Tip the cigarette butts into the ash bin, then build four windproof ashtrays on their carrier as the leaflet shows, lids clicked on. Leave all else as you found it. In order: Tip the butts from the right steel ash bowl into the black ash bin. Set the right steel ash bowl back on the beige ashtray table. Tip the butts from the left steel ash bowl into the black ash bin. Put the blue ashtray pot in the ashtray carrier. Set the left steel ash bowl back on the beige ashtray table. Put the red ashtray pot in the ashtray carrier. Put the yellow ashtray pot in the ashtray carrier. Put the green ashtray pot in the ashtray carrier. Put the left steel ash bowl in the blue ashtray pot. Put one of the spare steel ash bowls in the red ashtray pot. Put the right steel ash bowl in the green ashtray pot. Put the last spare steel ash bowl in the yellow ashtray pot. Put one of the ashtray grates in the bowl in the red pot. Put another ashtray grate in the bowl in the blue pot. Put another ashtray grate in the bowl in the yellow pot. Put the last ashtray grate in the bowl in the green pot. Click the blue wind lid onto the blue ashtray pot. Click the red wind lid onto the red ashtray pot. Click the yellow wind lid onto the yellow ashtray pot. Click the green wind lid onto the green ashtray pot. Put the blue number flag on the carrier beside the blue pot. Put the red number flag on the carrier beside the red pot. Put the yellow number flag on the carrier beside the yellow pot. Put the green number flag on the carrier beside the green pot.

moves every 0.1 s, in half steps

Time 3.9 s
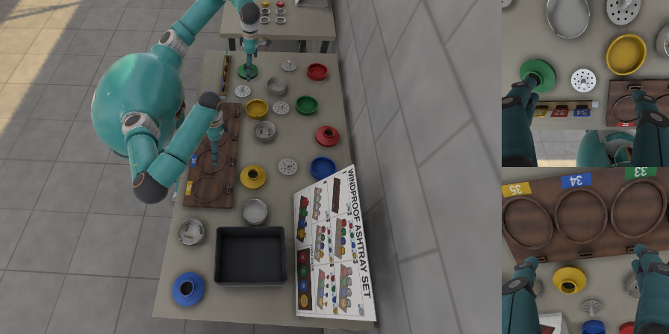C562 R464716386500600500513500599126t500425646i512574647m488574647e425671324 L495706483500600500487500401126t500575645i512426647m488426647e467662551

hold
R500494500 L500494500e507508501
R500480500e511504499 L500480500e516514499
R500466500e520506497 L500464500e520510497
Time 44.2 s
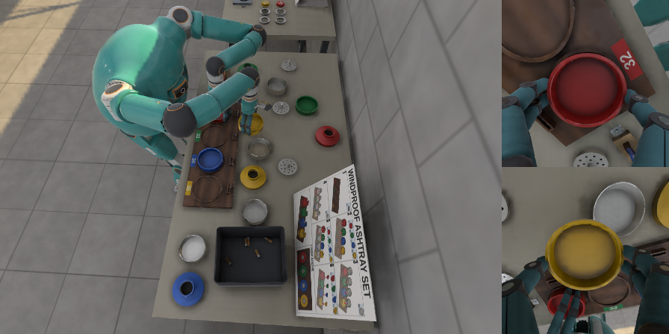C562 R491723417500600500468500405096t500441646i512555647m488555646e447648363 L457738448493599492427500569100t500562645i512445646m488445647e501694515

R416510397500514500500 L500498500t500503500i500497500m500497500
R414512393499514502500 L500490500t500504500i500496500m500496500
R412512391499514502500 L500468500t500509500i500488500m500489500
R412510391499514502500e382504427 L507450501t500505500i500490500
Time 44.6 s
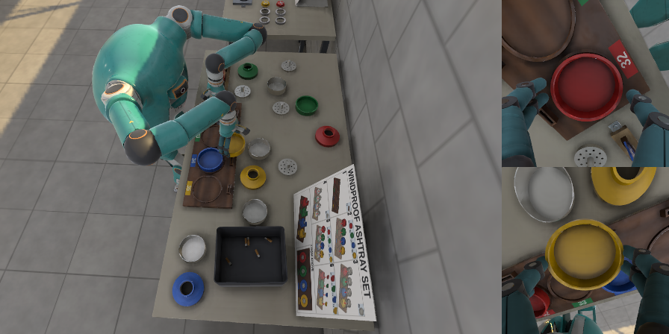C562 R472725393500600500458500409096t500441646i512555647m488555646e425649342 L457733448493599492427500569114t500569645i512437646m488437647e501692514

R412510394499512502500 L538448504501496498500t500502500
R414510395499512502500 L571456509503492500500t500498500i500499500m500498500
R415512394499514502500 L601476513504490498500t500501500i500498500m500497500
R417512398500514503500 L620496515504488498500
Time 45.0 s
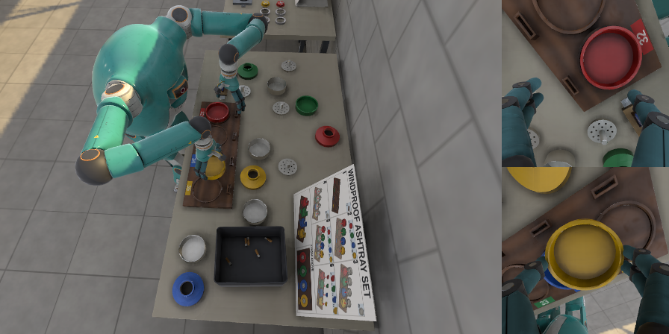C562 R453728370500600500449500414096t500441646i512555647m488555646e396652330 L474726450494600493423500564120t500569645i512432646m488432647e502686521

R432508417500510500500 L629506516504488498500
R451504442499508502500 L631506518504488495500
R475502470499504502500 L632506519504488495500
R493502489 L633508517504486495500
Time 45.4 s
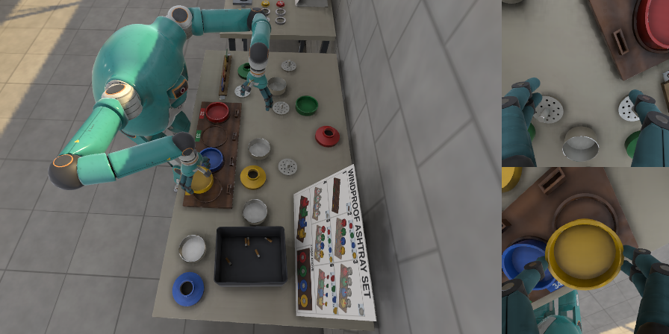C562 R444729359500600500445500416096t500441646i512555647m488555646e377656329 L503727454496600495417499556122t500570645i512431646m488431647e501685530

R501500498 L632508516504486495500
L630506515504488495500
L630506515504488495500
L629506514504488495500
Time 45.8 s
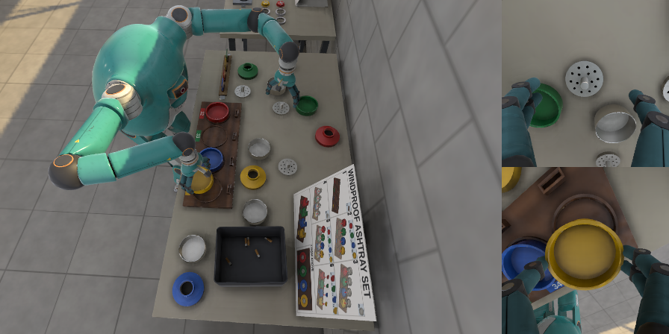C562 R444729359500600500445500416096t500441646i512555647m488555646e377656329 L532728458498600498412499548122t500570645i512431646m488431647e502683527

L621506513504488495500
L611506510504488495500
L594506509502490497500
L575504508502494497500
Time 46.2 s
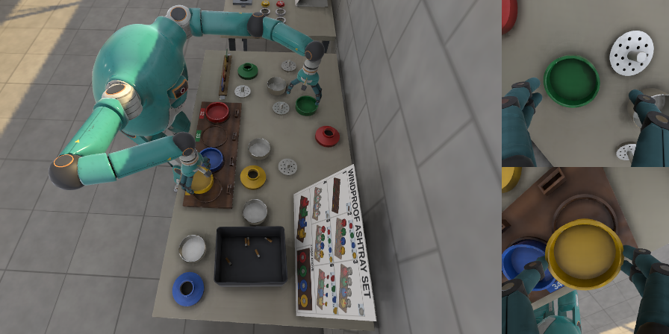C562 R444729359500600500445500416096t500441646i512555647m488555646e377656329 L555729461498600500409498540122t500570645i512431646m488431647e502681514

L546500503501496496500
L517500498
L502500497
hold
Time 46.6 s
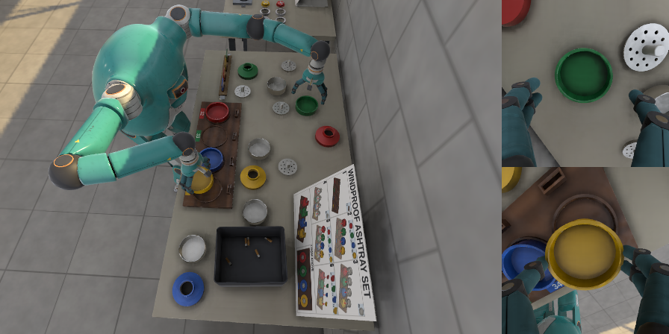C562 R444729359500600500445500416096t500441646i512555647m488555646e377656329 L559729461500600500408500539122t500570645i512431646m488431647e502679509

L500500497t500498500i500503500m500502500
R509506492 L501520496t500489500i500511500m500510500
R521514483 L502546491t500487500i500513500m500512500
R525520481 L502558491i500512500m500512500
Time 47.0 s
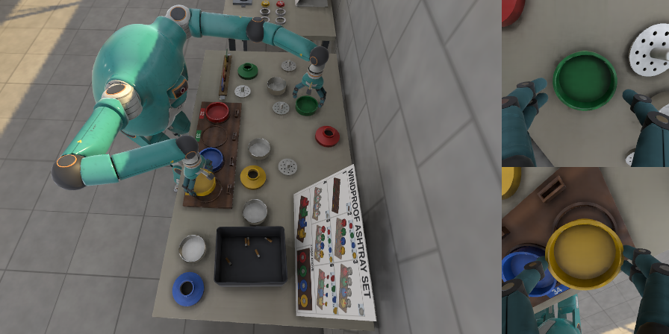C562 R447731357500600500445500416096t500441646i512555647m488555646e379656328 L559736459500600500408500539101t500559646i512442646m488441647e502682508

R522522484 L501552496t500494500i500513500m500512500
R513520490 L500534500t500496500i500512500m500512500
R504518498 L499518502t500504500i500502500m500501500
R502516501 Lt500496502i500504501m500503501
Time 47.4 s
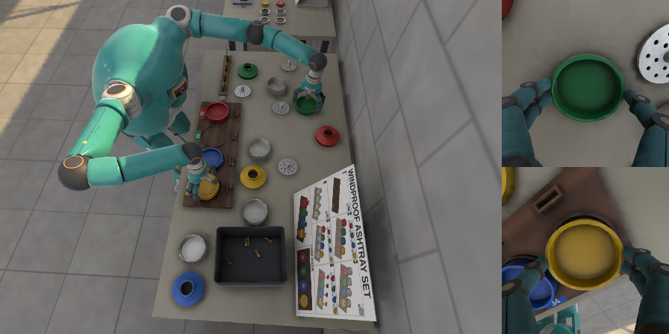C562 R449736355500600500445500416096t500441646i512555647m488555646e383656328 L559741459500600500408500539100t500563645i512446646m488446646e502685507

R503514500 Lt500493502i500505501
R500512500 Lt500487502i500509501m500508501
R500512500 Lt500487501i500510500m500508500
R500508500 Lt500486501m500509500
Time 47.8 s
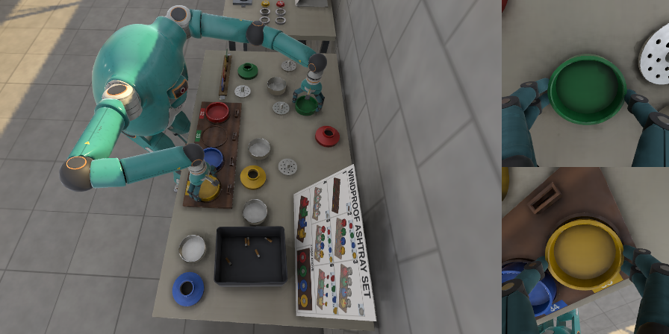C562 R449738355500600500445500416096t500441646i512555647m488555646e383657328 L559742459500600500408500539097t500561646i512447646m488446647e502685507

Lt500486501i500512500m500510500
Lt500485501m500511500
Lt500484501i500513500
Rt500515500i500487501m500487501
Rt500507501i500494501m500494501 L494484498t500482501i500515500m500513500
R500500500t500499500i500501500m500501500 L483460492500502500500
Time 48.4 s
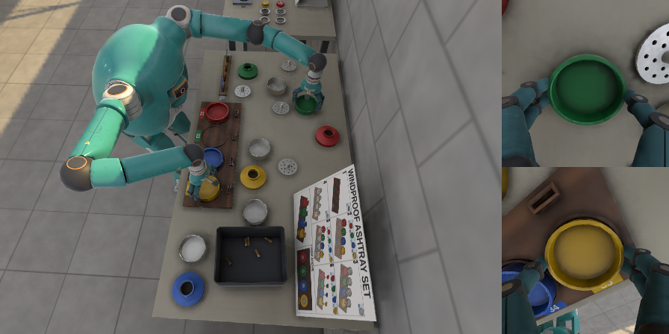C562 R449738355500600500445500416098t500440646i512555647m488555647e383657328 L558740459500600500408500540097t500560645i512447646m488446646e502685508

R500498500t500499500i500502500m500502500 L456446481500506500500t500480501i500516500m500515500
Rt500498500i500503500m500503500 L420444469500508500500
R500482500t500497500i500504500m500504500 L395450462500510500500
R500456500t500491500i500509500m500510500 L385454459500512500500
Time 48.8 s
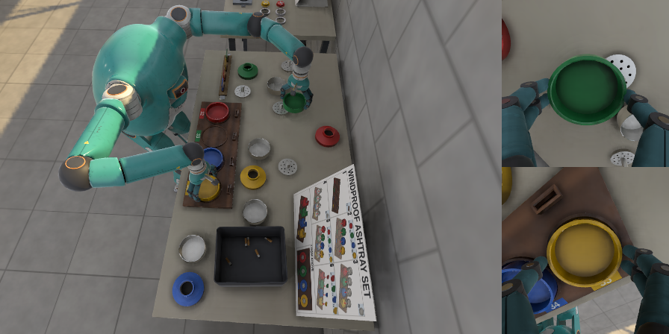C562 R449735355500600500445500416105t500437646i512559647m488559647e383657328 L540728452501600500411501546097t500560645i512447646m488446646e503681516

R496446476t500493500i500509500 L380462455500512503500
R491450443t500499500i500501500m500501500 L379466454500512503500
R489466410t500504500i500498500m500499500 L377474453500512503500e500482487
R484488387m500498500 L376484452499512502500e499466482
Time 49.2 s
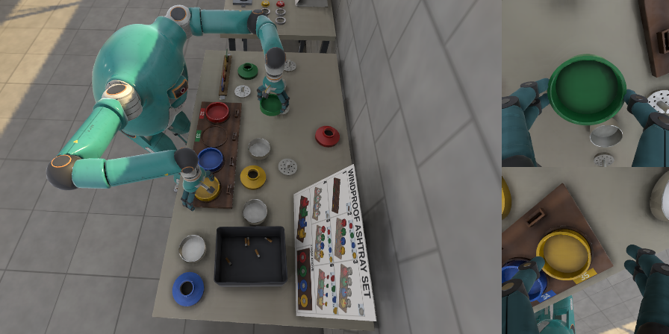C562 R448726340500600500445501416111t500435646i512563647m488563647e375656329 L514722443501600500416501554097t500560645i512447646m488446646e503679516

R483500375 L374494450499512502500e498474470
R482504373 L373500452500512503500e497492452
R482504373 L374510453500512503500e494504442
R483504375 L377518456500512503500
